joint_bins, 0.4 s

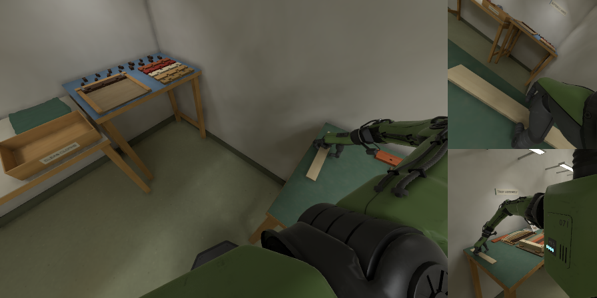R joints -55 95 54 53 72, 332 -635 11, 1 0 -100, 88 48 1, 31, tips 16 15 107, 16 78 107, 6 43 74, -10 40 66. Torso joints 692. Base. Head -23 51. Camera 119 -29 581, 57 -24 -78, -39 -92 0

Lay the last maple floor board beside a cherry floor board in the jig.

127 128 129 126 128 80 128 128 128 128 128 128 128 128 128 128 128 128 119 128 128 128 128 128
